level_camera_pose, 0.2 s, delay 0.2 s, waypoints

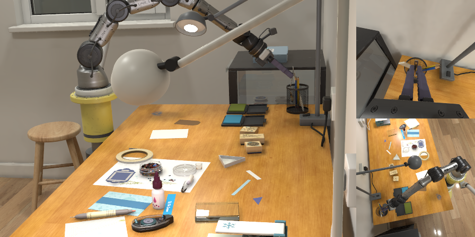R 385 457 1993, 74 67 -3, -5 2 -100, 7. Camera 1351, -2 29 96, 100 6 0
R596614748574567497495502400007

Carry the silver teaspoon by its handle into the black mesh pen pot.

R596621748577564497495501400005
